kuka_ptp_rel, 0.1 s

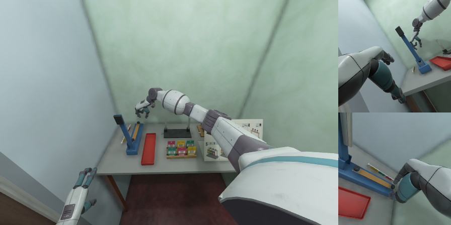R joints 69 42 -53 68 79 -59 -38, 870 -315 204, 15 -6 -99, 65 76 5, 16, tips 21 32 153, 23 84 155, 8 54 93. L joints -5 29 -17 127 1 -17 21, 538 100 147, 70 -32 -64, -58 27 -77, 119, tips 21 14 152, 30 -130 154, 6 -130 154. Torso joints 561. Base. Head -35 33. Camera 111 -51 742, 69 -48 -54, -57 -82 0

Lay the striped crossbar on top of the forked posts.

R: PTP_REL {A1 0.82, A2 -2.30, A3 -1.29, A4 -2.28, A5 -0.60, A6 0.98, A7 0.57}
R: GRIP(16.3)
L: PTP_REL {A1 0.06, A2 0.00, A3 0.01, A4 0.03, A5 0.01, A6 -0.03, A7 0.00}
